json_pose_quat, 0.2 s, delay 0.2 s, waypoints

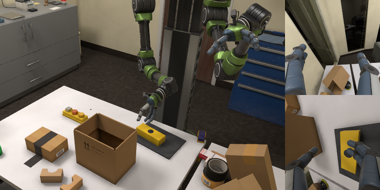R 572 50 856, 53 -24 -82, -80 19 -57, 74, tips 0 -46 146, 12 45 146, -12 45 147. L 739 427 1397, 98 12 -16, 6 -93 -37, 126, tips 0 75 145, 12 -74 147, -12 -74 147. Camera 1649 522 1719, -78 -35 -52, -44 90 5
{"right": {"position": [0.572, 0.050, 0.856], "rotation": [0.143, -0.579, 0.757, -0.267], "gripper": 0.074, "thumb": [0.000, -0.046, 0.146], "index": [0.012, 0.045, 0.146], "middle": [-0.012, 0.045, 0.147]}, "left": {"position": [0.739, 0.427, 1.397], "rotation": [0.163, -0.756, 0.098, -0.626], "gripper": 0.126, "thumb": [0.000, 0.075, 0.145], "index": [0.012, -0.074, 0.147], "middle": [-0.012, -0.074, 0.147]}}

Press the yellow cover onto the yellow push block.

{"right": {"position": [0.566, 0.097, 0.823], "rotation": [-0.112, -0.593, 0.777, -0.178], "gripper": 0.073, "index": [0.012, 0.045, 0.147]}, "left": {"rotation": [0.159, -0.758, 0.097, -0.625]}}
